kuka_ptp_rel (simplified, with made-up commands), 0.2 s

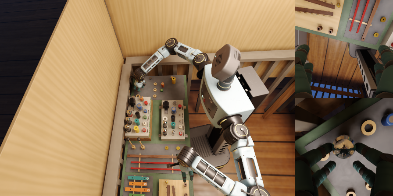R joints 64 68 -87 89 -111 65 -19, 494 -429 886, 15 -14 -98, -70 -72 -1, 34, tips 19 -25 131, 19 25 131, -19 24 131, -19 -23 131. L joints 103 85 -88 133 -79 100 -41, 340 300 1119, 0 0 -100, 0 -100 0, 112, tips 19 66 131, 19 -66 131, -19 -66 131, -19 66 131. Torso joints 782. Base. Camera 447 482 2176, 0 -53 -85, -97 19 -12

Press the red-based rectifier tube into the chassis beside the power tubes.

R: PTP_REL {A1 0.25, A2 0.28, A3 0.15, A4 0.43, A5 0.09, A6 0.40, A7 0.01}
R: GRIP(17.1)
R: SET_thumb({thumb_x 0.0, thumb_y 8.7, thumb_z -2.8})
R: SET_index({index_x 0.0, index_y -12.8, index_z -4.6})
R: SET_middle({middle_x 0.0, middle_y -13.0, middle_z -4.0})
R: SET_ring({ring_x 0.0, ring_y 12.6, ring_z -5.1})
